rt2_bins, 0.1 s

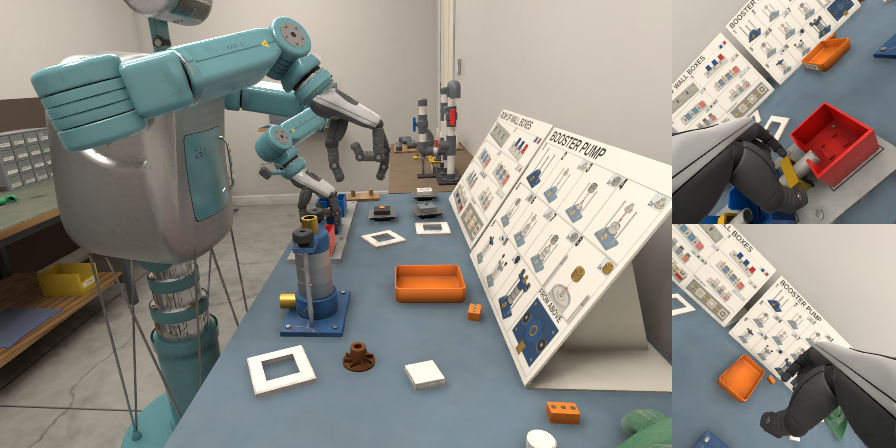R 516 -263 233, 0 0 -100, 100 0 0, 33, tips 15 13 124, 15 80 125, 6 44 74. L 390 24 49, -3 -1 -100, -100 0 3, 34, tips 15 -13 124, 15 -81 125, 6 -43 71. Base. Camera 577 -963 382, -14 94 -31, 99 13 -7

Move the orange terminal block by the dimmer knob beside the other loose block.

0 128 128 128 128 128 128 167 128 128 128 128 128 128 128 128 128 128 128 131 128 128 128 167 128 128 128 128 128 128 128 128 129 128 128 128
